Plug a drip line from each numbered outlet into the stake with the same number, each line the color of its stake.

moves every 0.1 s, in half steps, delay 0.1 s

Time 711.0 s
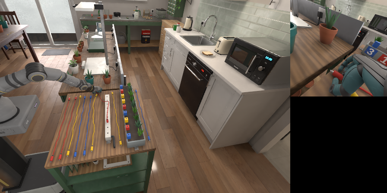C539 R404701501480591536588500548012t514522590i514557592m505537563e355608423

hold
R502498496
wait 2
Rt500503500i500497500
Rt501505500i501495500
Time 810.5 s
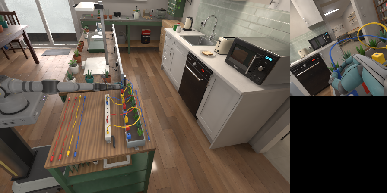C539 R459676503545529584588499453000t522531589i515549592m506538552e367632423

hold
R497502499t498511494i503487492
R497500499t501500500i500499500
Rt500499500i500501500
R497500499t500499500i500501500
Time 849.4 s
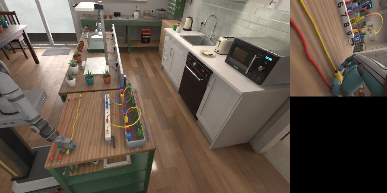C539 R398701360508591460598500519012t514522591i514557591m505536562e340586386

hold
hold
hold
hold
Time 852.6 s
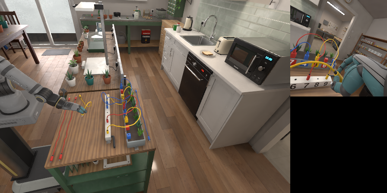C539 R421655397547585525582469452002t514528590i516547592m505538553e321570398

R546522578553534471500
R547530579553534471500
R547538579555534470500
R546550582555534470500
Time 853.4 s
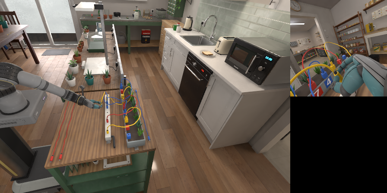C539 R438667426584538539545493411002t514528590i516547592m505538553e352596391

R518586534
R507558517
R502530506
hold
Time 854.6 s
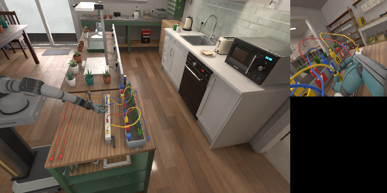C539 R443683434588529537538500408002t514528590i516547592m505538553e363614397

hold
R502506499508502487500
R502512499514502478500
R500516500514500478500
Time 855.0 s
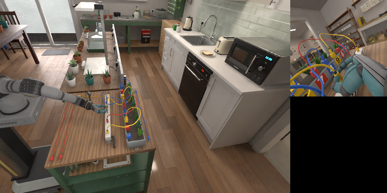C539 R443684433590525537538501407002t514528590i516547592m505538553e363615396

R500512500
R497512499
R500512500
R500514500
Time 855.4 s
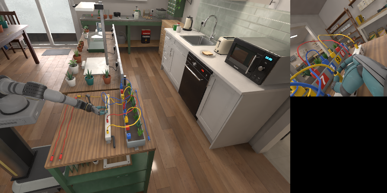C539 R443686434591516538538503408002t514528590i516547592m505538553e364620397

R500514500
R498512501
hold
R500508500
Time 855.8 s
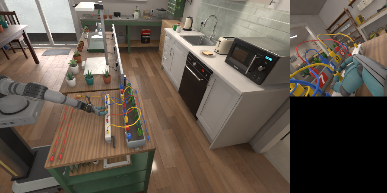C539 R443687434591516538538503407002t515528590i516547592m505538553e364622397

hold
hold
Rt503520488i504481485
R502510499t504523486i505479482
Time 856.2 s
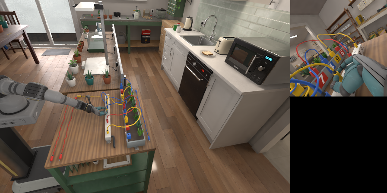C539 R443687433591516538538503407002t515528590i516547592m505538553e364622397

R500516500t504523485i505478481
R498522501
R497528502
R498528504
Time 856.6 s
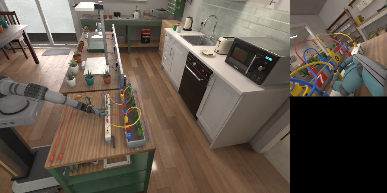C539 R443688433591515538538502407001t517529590i516547592m505538553e365623398

R498528504
R498522504
R498512501
R498502501
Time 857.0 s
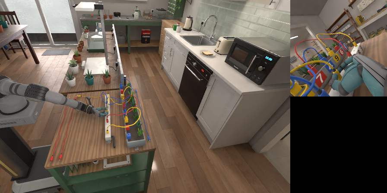C539 R443689433591515537538502407001t520529589i516547592m505537553e365624398

R498498501
R500496500
R500496500
hold
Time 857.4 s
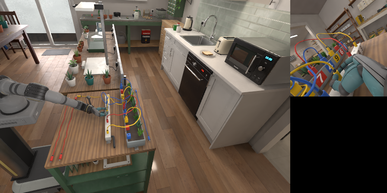C539 R443689433591516538538502407001t518529590i516547592m505537553e365623398

hold
R498500501
R498502501
R498508504
R498516504
R498524504
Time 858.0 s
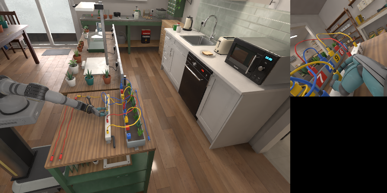C539 R443689433591516538538502407001t518529590i516547592m505537553e365623398

R498530504
R498530504
R498528504
R498522504
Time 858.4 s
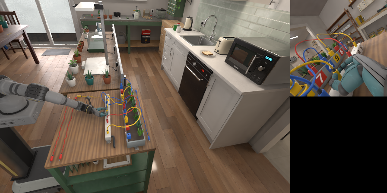C539 R443689433592515537538501407001t520529589i516547592m505537552e365624399

R498516504
R498514504
hold
hold
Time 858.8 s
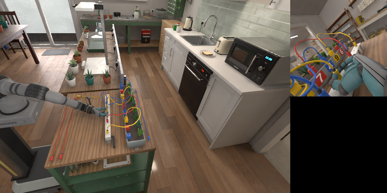C539 R443689433591516537538501407001t520529589i516547592m505537552e365624398

R498506501
R498500501
R498500501
hold
hold
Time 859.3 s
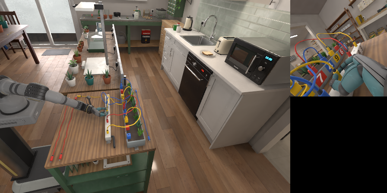C539 R443689433591516538538502407001t519529589i516547592m505537552e365623398

Rt499518490i504481487
Rt499506497i501493496
Rt500499500i500501500
Rt501499500
Rt500498500i500501500
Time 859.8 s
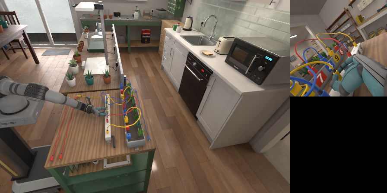C539 R443689433591516538538502407002t518528590i515549593m505537553e365623398

Rt500498499i500501499
Rt499494500i499506499m500500501
Rt497493501i499509499m500500502
Rt496496501i499507499m500499508
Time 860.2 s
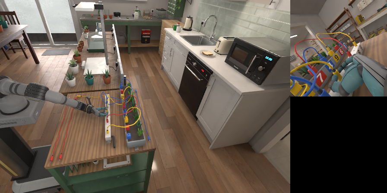C539 R443689433591516538538503408007t519525589i515551592m505538553e365623398

Rt497500501i500502500m500499507
Rt498501500m500498508
Ri500499500m500502508
R497500495m500502507
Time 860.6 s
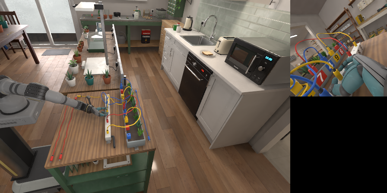C539 R443689434591516538538503408012t515522591i514557592m505535560e365623398

R471494486m500503505
R444486478498496501500m500502504e487478470
R428480479489480498500
R429478485479460495500m500499498
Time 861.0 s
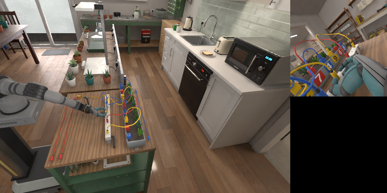C539 R438688432591517538538502408013t515522590i514557592m505537567e364621396

R439480496473446492500m500498497
R447484504468440493500m500498497
R453486513467438491500m500500498
R457488519467436491500m500500498
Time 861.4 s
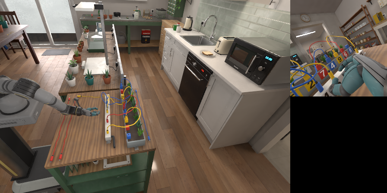C539 R427685432578521559562488423012t515522590i514557592m505536565e360612391

R458488524467436491500m500501498
R461488529467436494500
R462490533467436494500
R463492538466436492500
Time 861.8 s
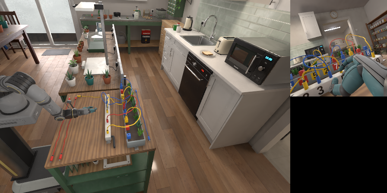C539 R418683436552531579585471456012t515522590i514557592m505537563e357604392

R463492542467436491500
R463492545467436491500
R462494548468436493500
R462496550468436493500
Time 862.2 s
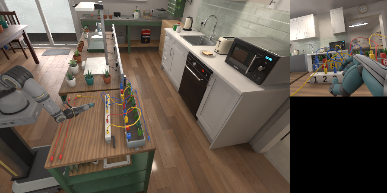C539 R410682444521547586592462498012t515522590i514557592m505537563e355598395

R462496555466436492500
R462498558466438492500
R461498560467438491500
R459502564468438493500
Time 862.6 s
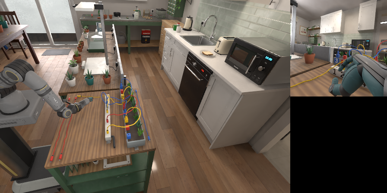C539 R403682453492564577583461541012t515522590i514557592m505537563e355593402

R459504567468436493500
R458504570466436492500
R458506570466436492500
R457510573467438491500
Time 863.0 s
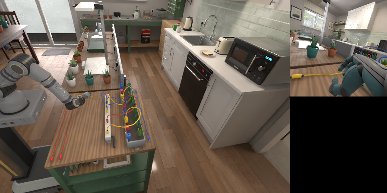C539 R394683464470578555558469575012t515522590i514557592m505537563e354590412

R457514575467438491500
R457518575468438493500
R461522570468440493500
R464526561471446493500
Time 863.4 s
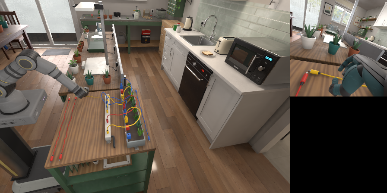C539 R386686476459588524523485596012t515522590i514557592m505537563e354590425

R472532548478460493500
R478532532486474497500
R490524517
hold
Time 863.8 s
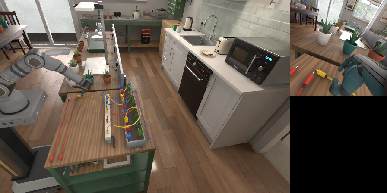C539 R381691484459591499496499600012t515522590i514557592m505537563e354595436

hold
hold
R491502497
R481504496500502500500
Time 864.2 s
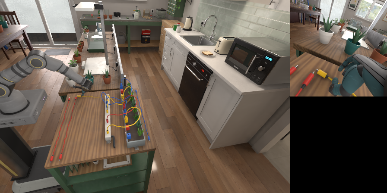C539 R380693485459591497494500600012t515522590i514557592m505537563e354596437

R470512499500504500500
R467518498
R469528497500504500500
R476534497
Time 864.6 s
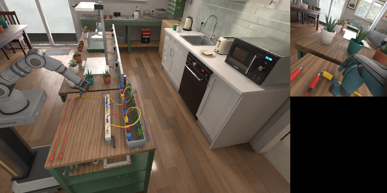C539 R375695485459591498496500600012t515522590i514557592m505537563e353594437

R484532498
R492524498
R497514499
hold
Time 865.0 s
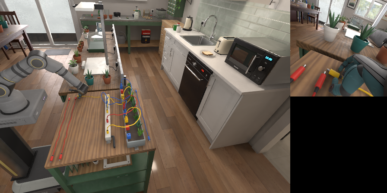C539 R372701485459591498497500600012t515522590i514557592m505537563e354596437

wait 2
Rt500503500i500497500
Rt500505500i501495500
Ri501495500
Ri501495500
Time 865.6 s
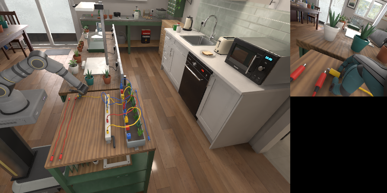C539 R372701485459591498497500600009t515524590i515555592m505537563e355597437

Ri500495500
Rt500501500i500495500
Rt500499500i500499500
Rt500503498i501496497m500500499
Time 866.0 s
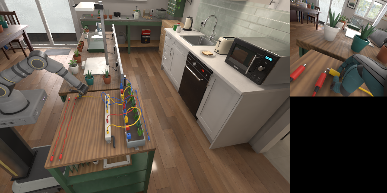C539 R372701485459591498497500600004t515527591i515549592m505537563e355597437

Rt501509495i502491494m500500497
Rt502513493i503488492
R502494499i502489494m500500497
R506468498t502514494i503488494m500500497
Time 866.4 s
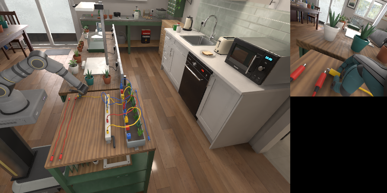C539 R372701485459591498497500600002t515528589i516548590m505537560e355597437

R513436498501500497500e478462486
R533404495501502487500i502487493m500500497
R554386490499502474500t501513493i503487492
R576382484497504461500
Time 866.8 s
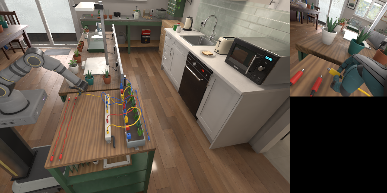C539 R375692485461592499497500600001t515528590i515548592m505537557e351591435

R591388484497504449500m500500498
R604400482498506441500
R611410482498506436500
R615424480498506433500m500501498
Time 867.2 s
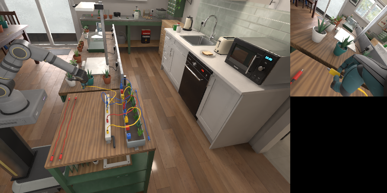C539 R391673482489599498500502600001t515528590i515547592m506537555e341580432

R616434482497506432500
R617446481497506432500
R620456481497508432500
R620466481497508432500e522508475
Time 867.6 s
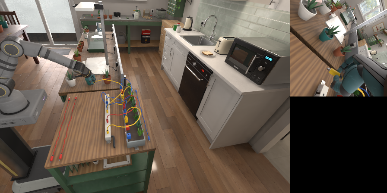C539 R412660479529596497504502600002t515528590i515547592m506538553e337576430

R616476482497506435500
R591486484497504449500
R560494488499504467500
R539498493501502477500
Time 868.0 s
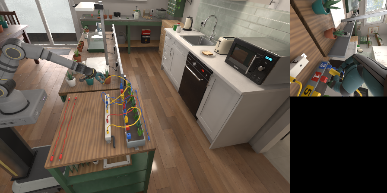C539 R434655476563578494509501600002t515528590i515547592m506538553e342578425

R531504496500502483500
R527522501497500485500e551548422
R528508498499500484500e560572386
R533490492500502483500e552578385
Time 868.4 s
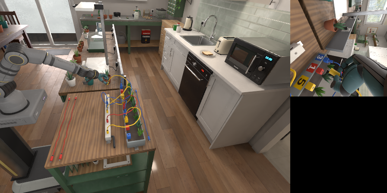C539 R440656476571570492510501600002t515528590i515547592m506538553e348583417

R539476486503502479500e536570415
R556494491500502468500
R583512490500504454500
R602532486499506450500
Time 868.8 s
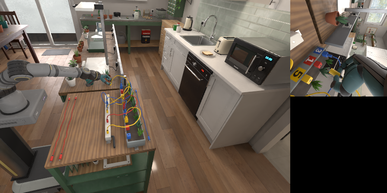C539 R446655474579560491511500599002t515528590i515547592m506538553e356596401

R602552483500504454500e540682485
R579568488499502467500
R548574492e511640509
R521554498e499594506
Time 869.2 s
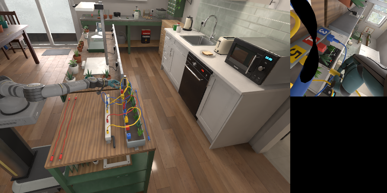C539 R464662471592538489513497599002t515528590i515547592m506538553e364626396

R504530502
hold
R498504501500500500500
hold
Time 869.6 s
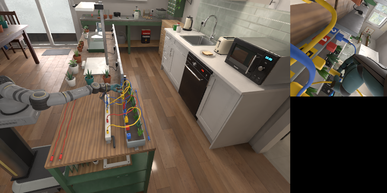C539 R467669471593535489513497599002t515528590i515547592m506538553e365638397

hold
hold
hold
hold
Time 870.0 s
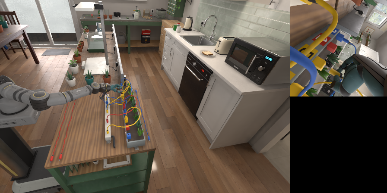C539 R467669471593535488514497599002t515528590i515547592m506538553e365638397

hold
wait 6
R497506502499500496500e492540498
R497512499497500492500e486568500
R498516497e484572501
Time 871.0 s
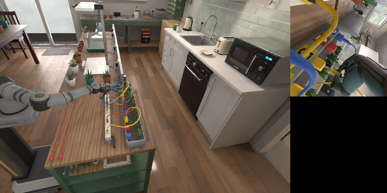C539 R466669472594533489513497599002t515528590i515547592m506538553e364639397

R501514494
R501512497499500498500
R501512497e495520503
R501514497e493522505
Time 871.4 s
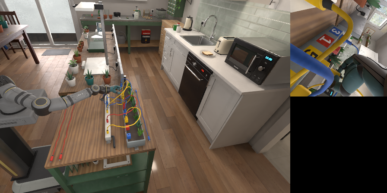C539 R466672471594531488513498599002t515528590i515547592m506538553e362648398

R501516497e493524505
R501514497
hold
hold
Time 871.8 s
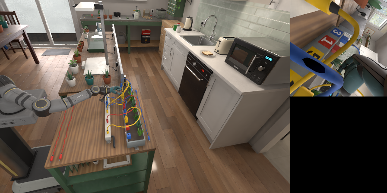C539 R466673471594531488513497599002t514528590i515548592m506538553e361651398

hold
hold
hold
hold
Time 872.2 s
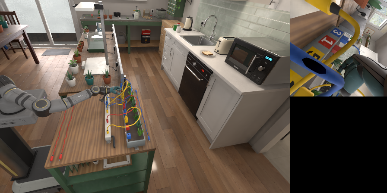C539 R466673471594531488513497599002t514528590i515548592m506538553e361652398

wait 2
R503508498t503519489i504481486
R505510497t504521486i505479483
R505514497t504523486i505478483
R504520495
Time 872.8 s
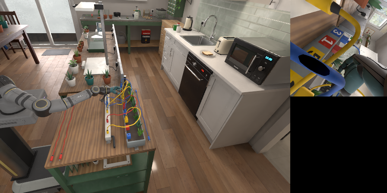C539 R466673471594531488513497599002t514529590i515548592m506538553e361652398

R502524496e492522506
R501526494e493524507
R504526495i506477481
R504524495
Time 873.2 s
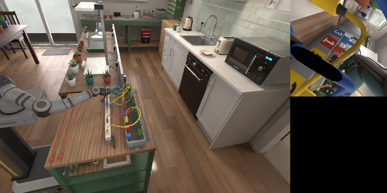C539 R466674471595530489513497599001t512530590i515548592m506538553e361654399

R503512498
R503504498
R504498499
R503496501
